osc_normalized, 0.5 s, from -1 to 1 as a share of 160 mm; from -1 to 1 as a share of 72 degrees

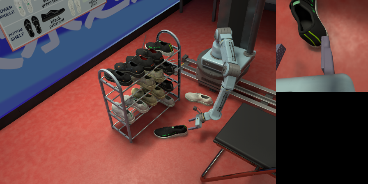R 630 86 110, 42 -76 -50, -87 -49 1, 72. Base. Camera 1738 741 1593, -51 -54 -67, -66 75 -10

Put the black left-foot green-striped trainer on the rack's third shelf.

[-0.061, -0.069, -0.201, -0.141, -0.095, 0.119, -1.00, 0.000, 0.000, 0.000]
